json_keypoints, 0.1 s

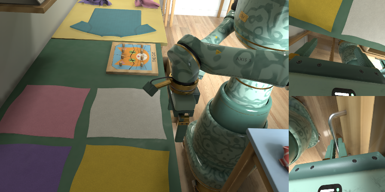R 302 -44 681, 27 -2 -96, 96 -5 27, 10. L 438 351 863, -1 0 -100, 0 -100 0, 110. Base. Camera 577 760 1307, -9 -76 -65, -100 7 5
{"right": {"points": [270.2, -42.1, 797.2, 287.7, -43.4, 677.5, 316.5, -45.0, 685.5]}, "left": {"points": [438.6, 350.7, 983.3, 437.7, 286.2, 863.0, 437.9, 416.2, 863.6]}, "base": [0.0, 0.0, 0.000]}

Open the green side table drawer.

{"right": {"points": [265.2, -43.6, 796.4, 281.7, -44.3, 676.8, 308.2, -46.0, 683.6]}, "left": {"points": [438.5, 350.3, 983.6, 437.6, 285.9, 863.2, 437.9, 415.9, 863.9]}, "base": [-0.2, 0.0, 0.000]}
